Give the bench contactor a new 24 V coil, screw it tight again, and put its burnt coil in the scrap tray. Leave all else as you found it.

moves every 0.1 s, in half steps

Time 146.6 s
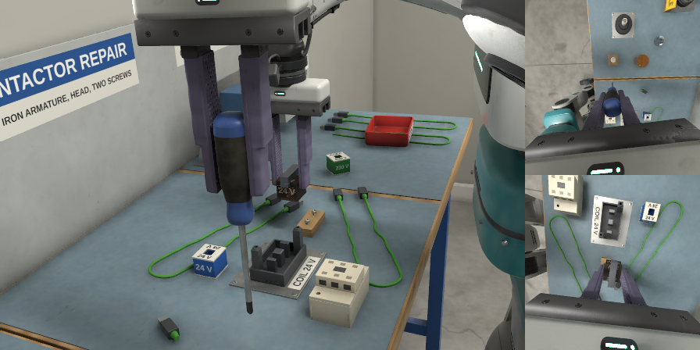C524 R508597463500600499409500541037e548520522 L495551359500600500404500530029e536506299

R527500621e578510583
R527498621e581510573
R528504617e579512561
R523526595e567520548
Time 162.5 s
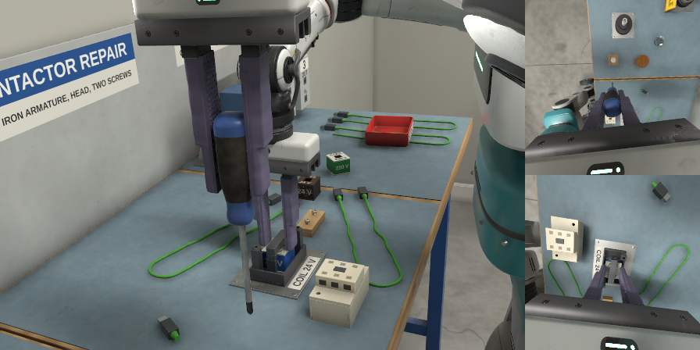C524 R501609431500600500409500541031e533525497 L495551359500600500404500530029e536506299

R500468500
R508454491500500500540
R523448474500500500540
R544460451500500500540
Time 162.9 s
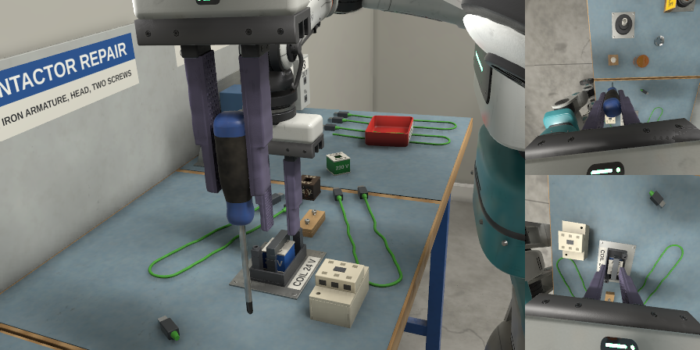C524 R503600429500600500409500541031e534521496 L495551359500600500404500530029e536506299

R562480429500500500540
R571496418500500500540
R570502420499500498538
R554508437
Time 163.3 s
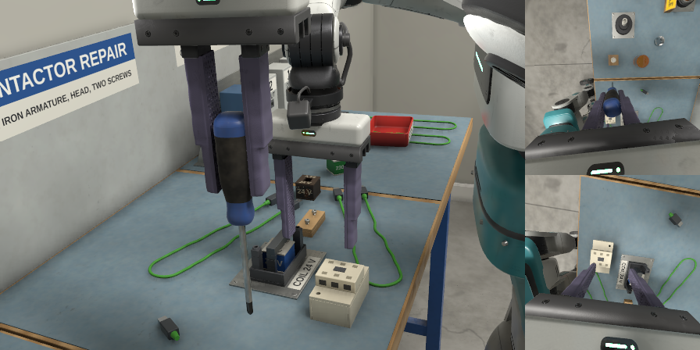C524 R517598412500600500409500541084e532518485 L495551359500600500404500530029e536506299

R531516465
R512518486
R503510497500500500500
hold
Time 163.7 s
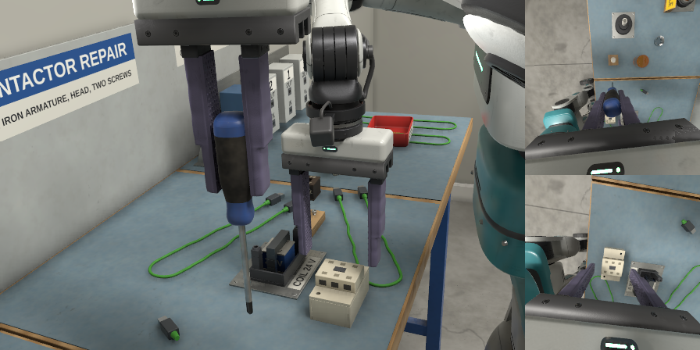C524 R521601407500600500409500541084e531519481 L495551359500600500404500530029e536506299

R500500500
hold
R500508500
R500522500
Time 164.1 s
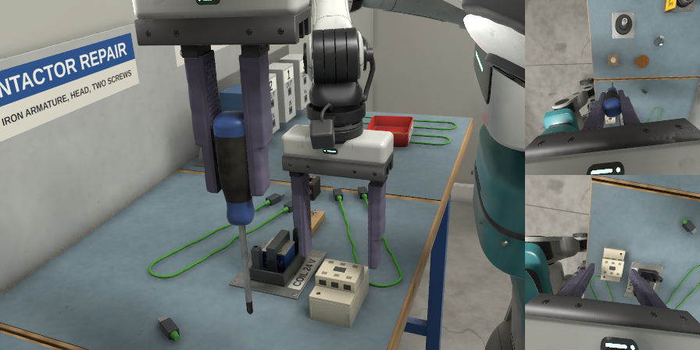C524 R521602407500600500409500541084e531519480 L495551359500600500404500530029e536506299

R500538500
R500550500
R500548500
R500536500
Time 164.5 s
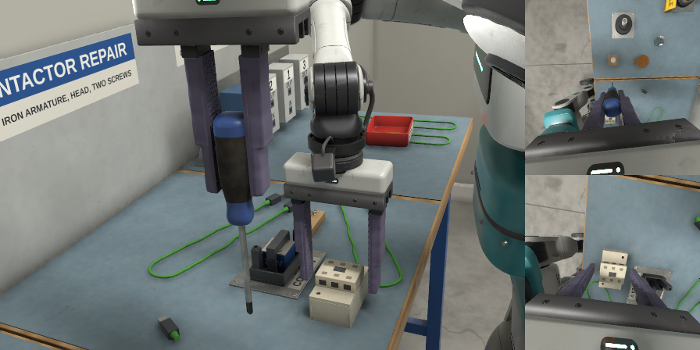C524 R521612407500600500409500541084e530524479 L495551359500600500404500530029e536506299

R501522502500500500460
R500510500500500500460
R500502500500500500460
hold
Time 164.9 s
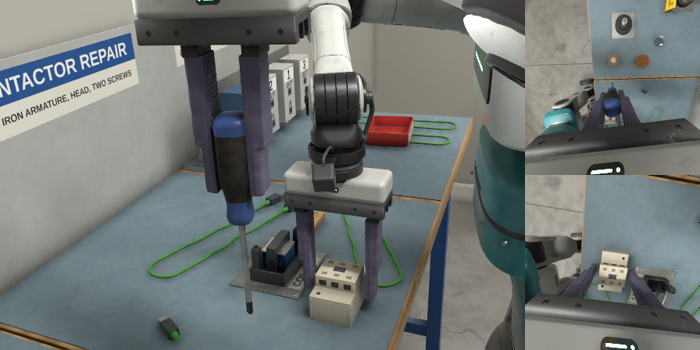C524 R521614407500600500409500541065e530526479 L495551359500600500404500530029e536506299

R500498500500500500460
R500498500500500500460
R500498500500500500490
R500500500498500501490
R500500500498500501490
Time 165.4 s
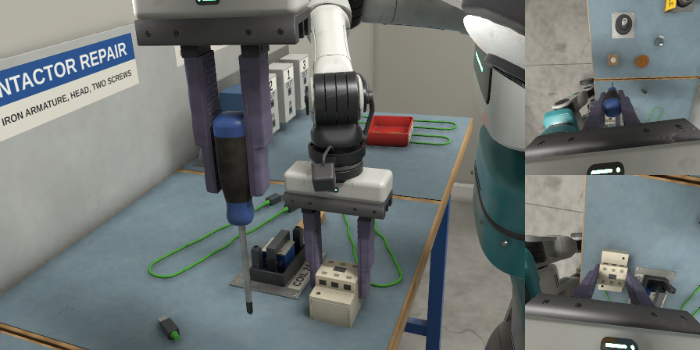C524 R521614407500600500409500541056e530526480 L495551359500600500404500530029e536506299

R500500500500500500500
hold
hold
hold
hold
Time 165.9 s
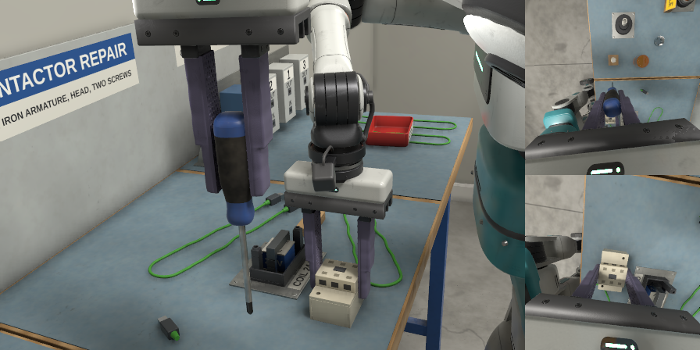C524 R521614407500600500409500541056e530526479 L495551359500600500404500530029e536506299

R500480500
R500456500
R500426500e508458506
R497410505e511450509
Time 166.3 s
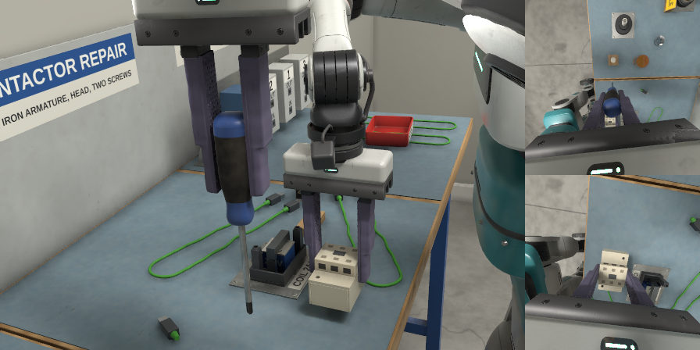C524 R521605407500600500409500541056e531521480 L495551359500600500404500530029e536506299

R477426526e512462526
R455456551
R438480571
R430494578
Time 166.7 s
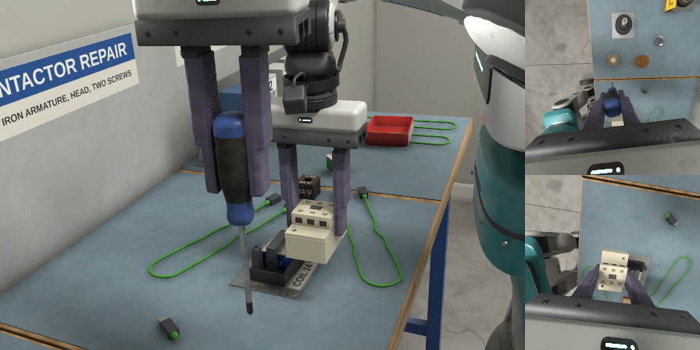C524 R513593417500600500409500541056e533516489 L495551359500600500404500530029e536506299

R432500577
R439504569
R464518540
R488530514
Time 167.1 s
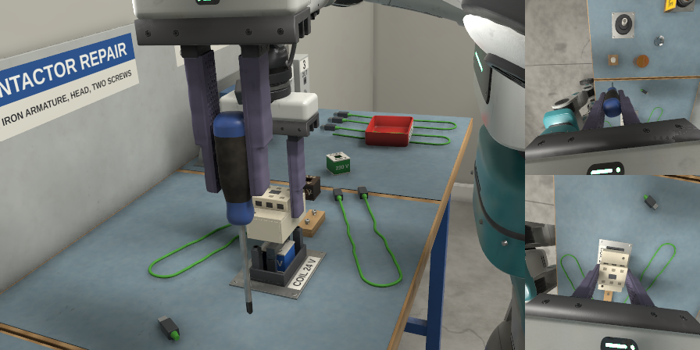C524 R501595431501600499409501541056e535519498 L495551359500600500404500530029e536506299

R498520501
R501506498
hold
hold
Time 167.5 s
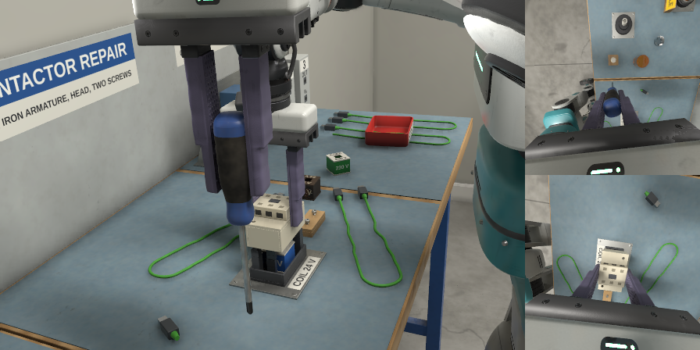C524 R500598431500600500409500541056e534521498 L495551359500600500404500530029e536506299

R500498500
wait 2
R500500500
R499504498
R499508498
R500508500
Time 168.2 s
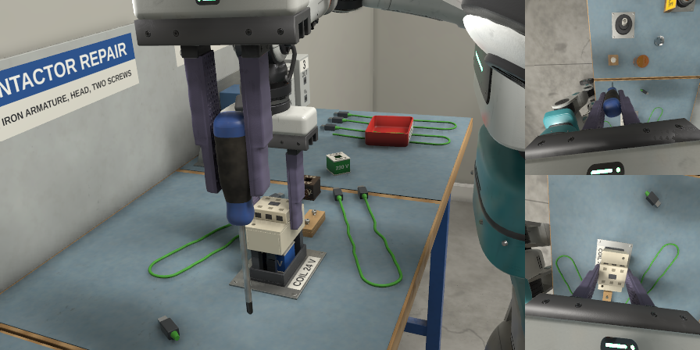C524 R500599431500600500409500541056e534521497 L495551359500600500404500530029e536506299

R501508502
R501506502
hold
hold
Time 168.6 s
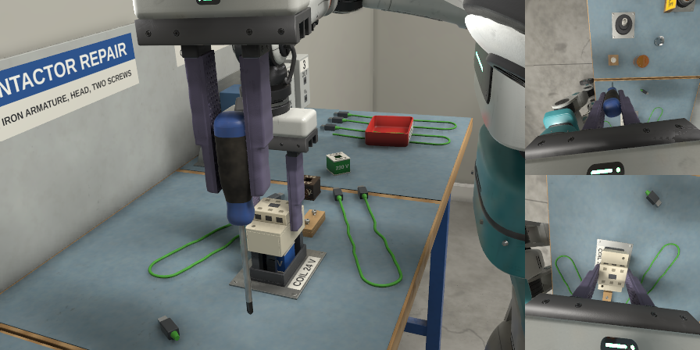C524 R500600431500600500409500541056e534522497 L495551359500600500404500530029e536506299

hold
R502502499
R502500501
hold
R501500502
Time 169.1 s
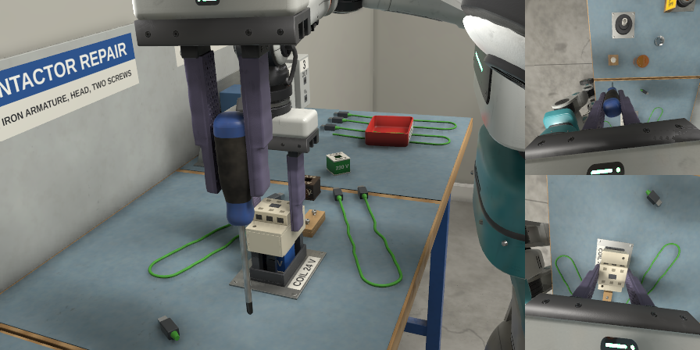C524 R501600431500600500409500541056e534522498 L495551359500600500404500530029e536506299

R502500501
R500500500
R500502500
hold
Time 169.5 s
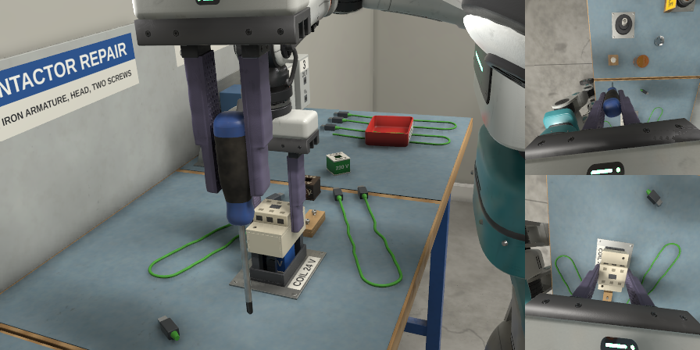C524 R501601431500600500409500541056e534522498 L495551359500600500404500530029e536506299

R498500499
hold
hold
hold
R500508500
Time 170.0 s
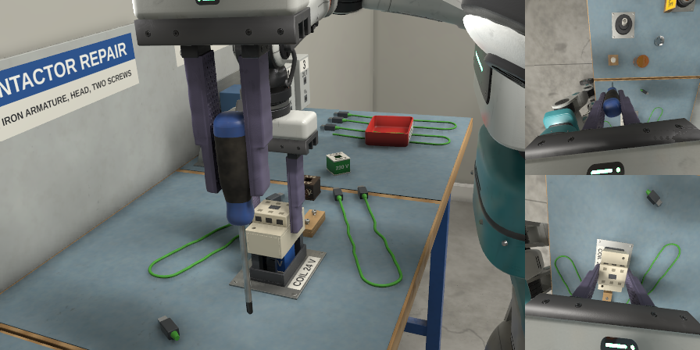C524 R500601431500600500409500541056e534522497 L495551359500600500404500530029e536506299

R500516500
R500522500
R502522499
R502520499
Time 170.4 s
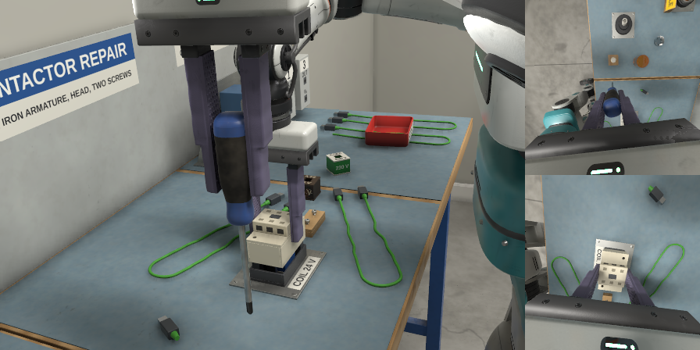C524 R500605431500600500409500541056e533524497 L495551359500600500404500530029e536506299

R500518500
hold
R500502500
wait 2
R500502500500500500519
hold
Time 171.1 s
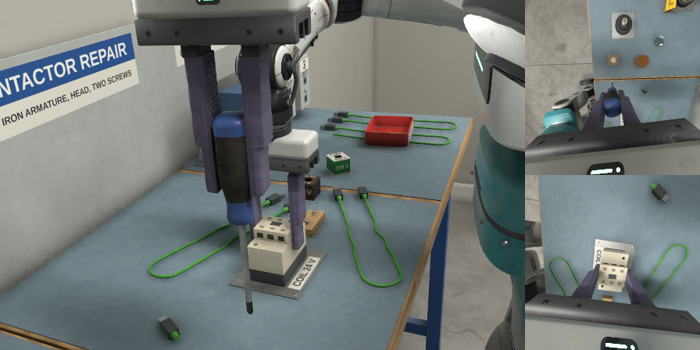C524 R500608431500600500409500541056e533526497 L495551359500600500404500530029e536506299

hold
hold
hold
hold
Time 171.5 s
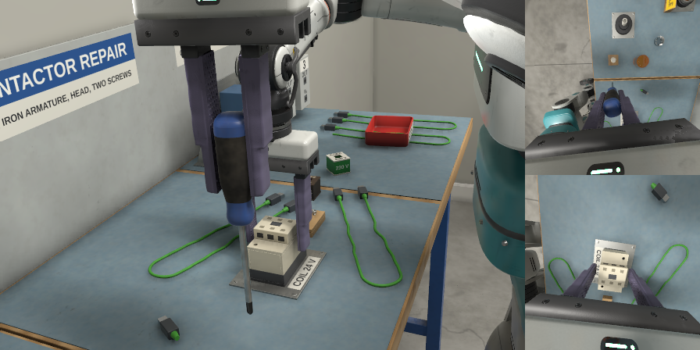C524 R500608431500600500409500541075e533526497 L495551359500600500404500530029e536506299

R500488500
R500466500
R502450508500500500460
R507446517500500500460
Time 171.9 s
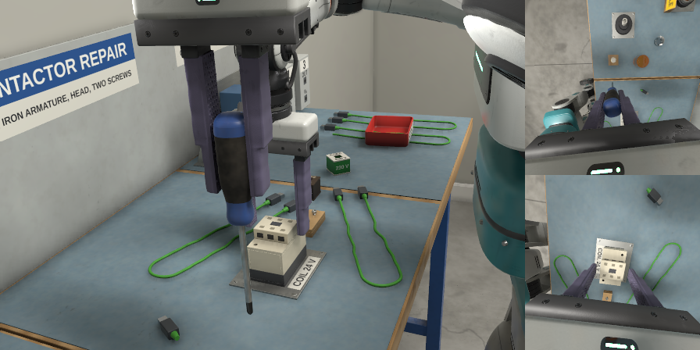C524 R501600432500600500409500541075e534523498 L495551359500600500404500530029e536506299

R519460542500500500460
R535482581500500500460
R547504605500500500474e551492597
R547518607e559498597
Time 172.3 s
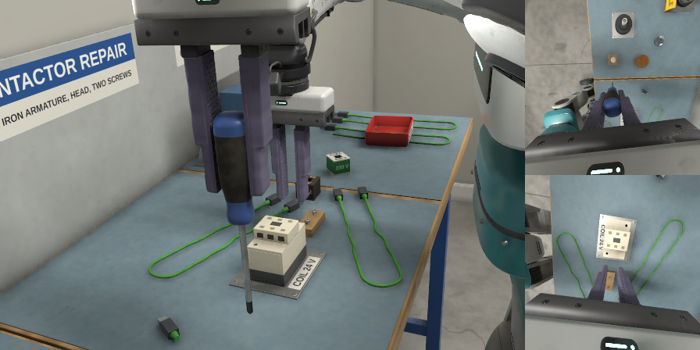C524 R509597450499600500409499541022e542519514 L495551359500600500405500530029e536506299

R537542581
R519574540
R506580513
R501560502
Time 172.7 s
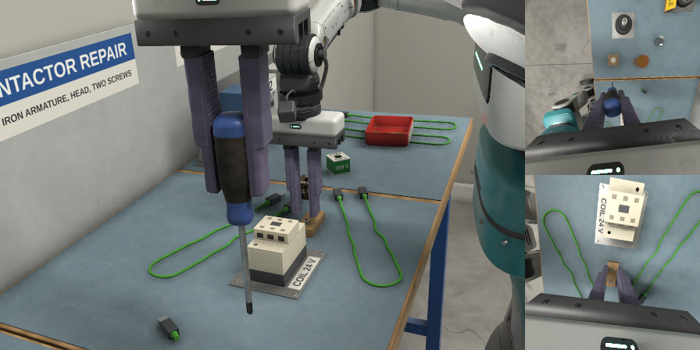C524 R513612458500600500409500541022e547525523 L495551359500600500404500530029e536506299

R500534500
R500516500
R500506500500500500479
hold
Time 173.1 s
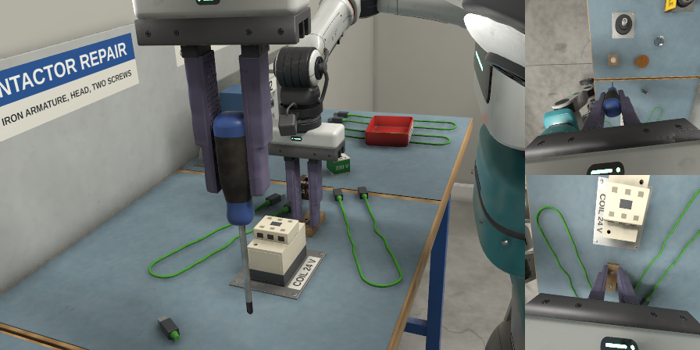C524 R513615458500600500409500541022e546528523 L495551359500600500404500530029e536506299

hold
hold
hold
hold
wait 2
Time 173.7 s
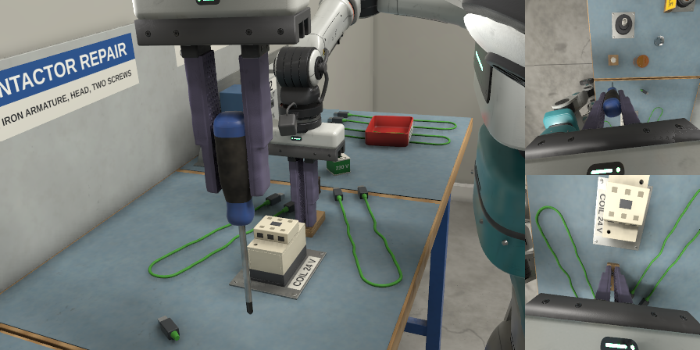C524 R513615458500600500409500541008e546528523 L495551359500600500404500530029e536506299

R500474500
R499446498
R495418491
R487404479
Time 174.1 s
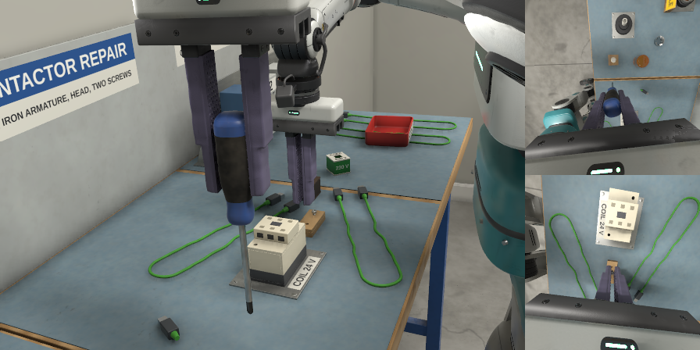C524 R512601457499600500409500541008e547523523 L495551359500600500404500530029e536506299

R468426445e471462446
R450462413e448480413
R439488395e442494394
R439498395
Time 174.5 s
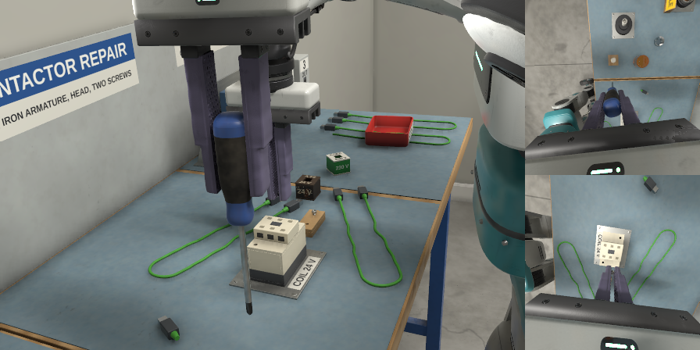C524 R501593438501600501409501541008e538518506 L495551359500600500404500530029e536506299

R447502410
R457504429
R471516454
R482530474
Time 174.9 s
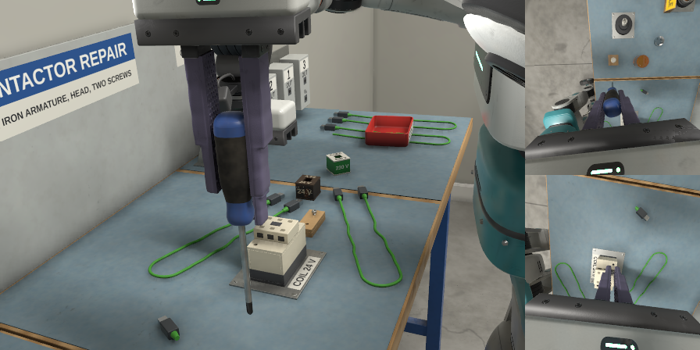C524 R493596425500600500409500541008e532520489 L495551359500600500404500530029e536506299

R491536490
R499534496
R500524500
R500516500
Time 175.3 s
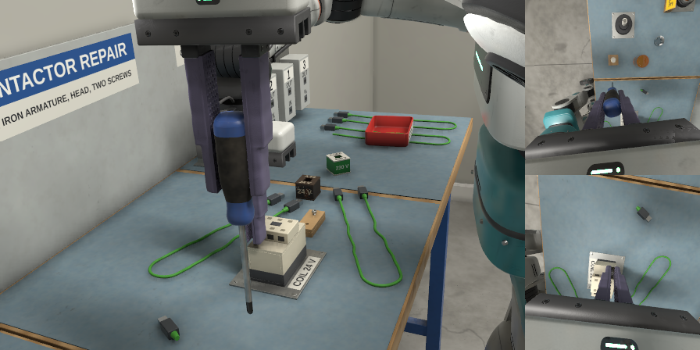C524 R492602424500600500409500541008e531524487 L495551359500600500404500530029e536506299

R500508500
hold
hold
R501504502
R501506502500500500513
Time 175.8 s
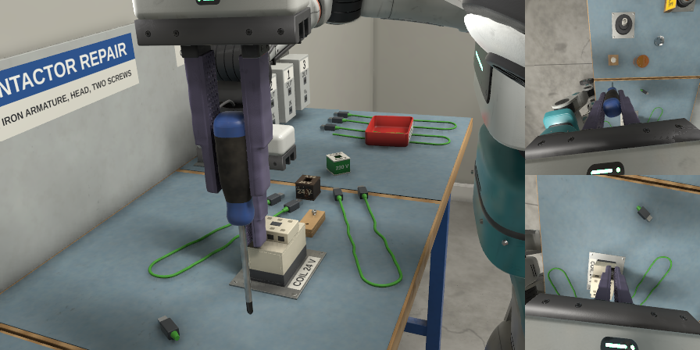C524 R492603424500600500409500541008e531525487 L495551359500600500404500530029e536506299

R500504500
hold
hold
hold
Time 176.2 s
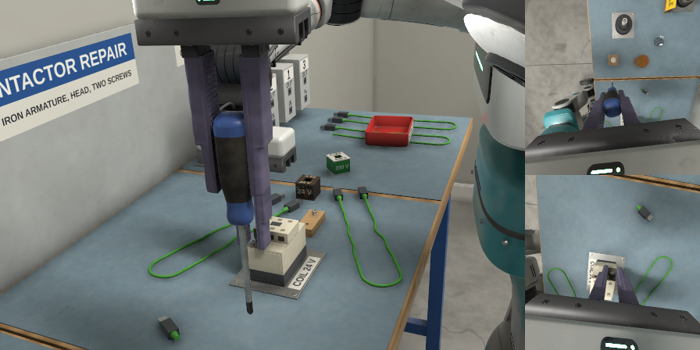C524 R492603424500600500409500541021e531525487 L495551359500600500404500530029e536506299

hold
R500496500
R500476500
R504456507
R519460536
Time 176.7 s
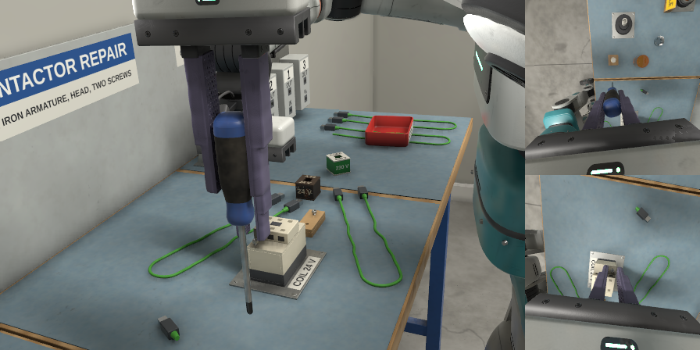C524 R492598424500600500409500541021e531522488 L495551359500600500404500530029e536506299

R538478570
R550490595
R559498605
R563500610e558490606
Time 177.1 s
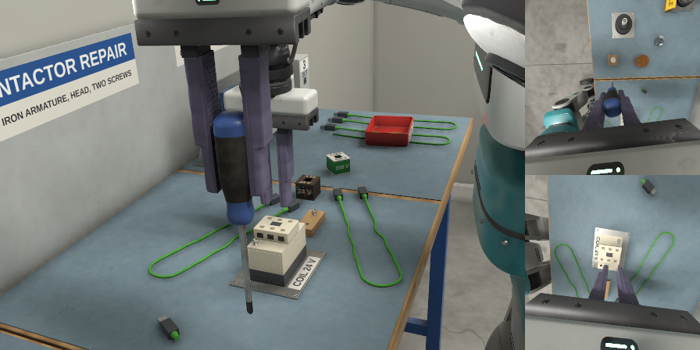C524 R503595443499600500409499541021e539519509 L495551359500600500405500530029e536506299

R563504610e566492601
R559516603
R551534591
R532564557
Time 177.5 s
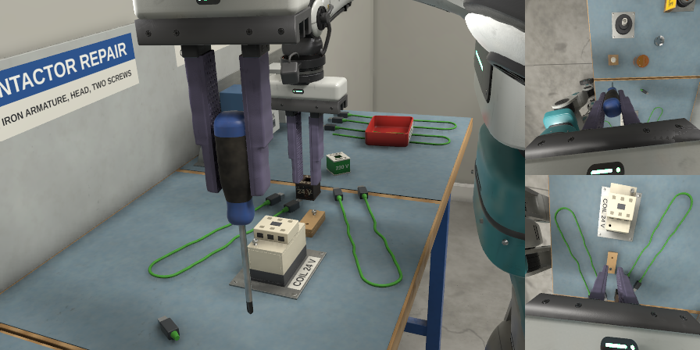C524 R515599465499600499409499541021e554520529 L495551359500600500404500530029e536506299

R513584523
R504574505
R501548502
R500524500
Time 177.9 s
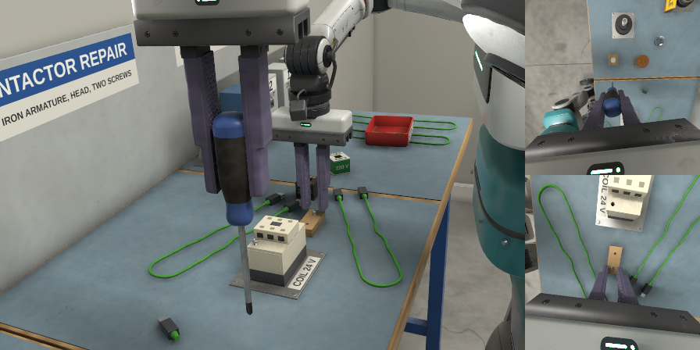C524 R517614468500600500409500541021e554528531 L495551359500600500404500530029e536506299

R500510500500500500479
hold
hold
hold
